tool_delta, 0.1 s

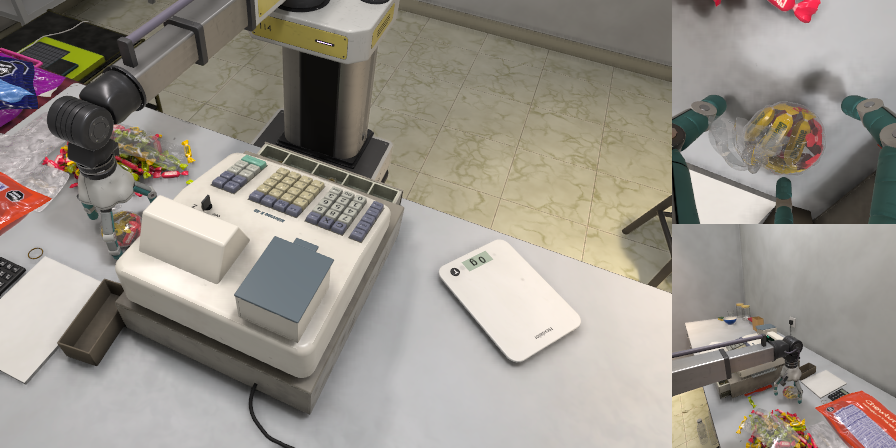R -369 785 646, 0 100 0, 92 0 -38, 117, tips 0 -67 147, 58 34 146, -57 33 146. Camera 812, 4 76 65, 100 -5 0

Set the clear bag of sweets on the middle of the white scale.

R500500500500500500493t500506500i496498500m504498500
